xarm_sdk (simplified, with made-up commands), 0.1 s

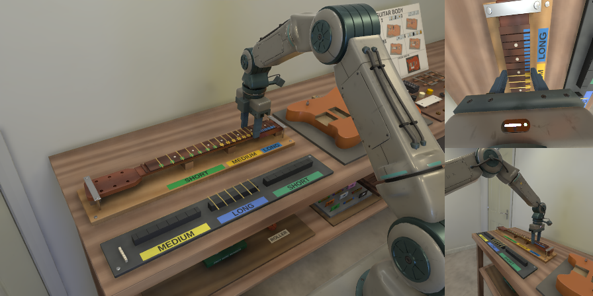R 671 -115 51, 1 0 -100, -100 0 -1, 50. Base. Camera -46 468 650, 67 -45 -59, -54 -84 3
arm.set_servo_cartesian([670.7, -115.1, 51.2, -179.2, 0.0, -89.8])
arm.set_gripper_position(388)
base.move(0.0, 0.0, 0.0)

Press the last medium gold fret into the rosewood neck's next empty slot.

arm.set_servo_cartesian([670.9, -115.1, 54.1, -179.4, 0.0, -89.8])
arm.set_gripper_position(311)
